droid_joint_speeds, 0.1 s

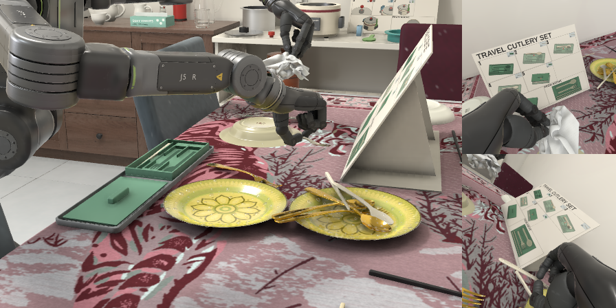R joints 77 61 -82 98 82 -26 -2, 580 -224 858, 27 21 -94, 74 58 34, 0, tips 18 37 105, 19 54 109, 7 45 65, -11 42 57, -22 42 52. L joints 92 50 -81 91 93 -53 31, 579 153 954, -13 -41 -90, -95 30 0, 0, tips 17 -41 125, 26 -51 126, 8 -48 126, -10 -43 56, -22 -42 51. Torso joints 227. Base. Camera 479 -1302 1197, -3 95 -32, 100 3 -1

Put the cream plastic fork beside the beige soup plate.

[-0.39, -0.30, 0.30, 0.35, -1.56, -0.23, 1.59, 1.00, 0.000, 0.000, 0.000, 0.000, 0.000, 0.000, 0.000, 0.000, 0.000, 0.000, 0.000, 0.000, 0.000, 0.000, 0.000, 0.00, 0.00, 0.00, 0.00, 0.00, 0.00, 0.00, 1.00, 0.000, 0.000, 0.000, 0.000, 0.000, 0.000, 0.000, 0.000, 0.000, 0.000, 0.000, 0.000, 0.000, 0.000, 0.000, 0.000, 0.000, 0.000, 0.00]
